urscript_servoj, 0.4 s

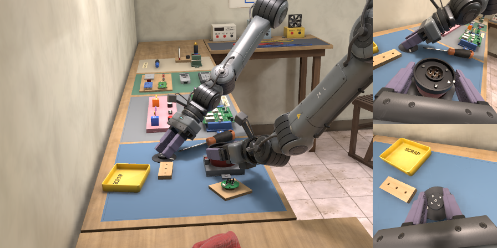R joints 15 14 -56 54 5 -7 -149, 509 -70 24, 67 37 -65, 48 -88 0, 34. L joints 9 28 -70 64 2 30 -159, 343 31 58, 42 -85 -31, -90 -45 0, 81. Torso joints 669. Base. Camera 506 1176 544, -5 -94 -33, -100 7 -4
servoj([0.2577, 0.2470, -0.9736, 0.9443, 0.0910, -0.1258, -2.5974]) # right
rq_move(162) # right
servoj([0.1610, 0.4830, -1.2246, 1.1106, 0.0340, 0.5219, -2.7812]) # left
rq_move(36) # left
set_torso([0.669])
set_base([0.000, 0.000, 0.0000])

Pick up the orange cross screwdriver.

servoj([0.2594, 0.2448, -0.9741, 0.9380, 0.0861, -0.1253, -2.5962]) # right
rq_move(102) # right
servoj([0.1614, 0.4836, -1.2249, 1.1128, 0.0336, 0.5179, -2.7814]) # left
rq_move(60) # left
set_base([0.000, 0.000, 0.0001])
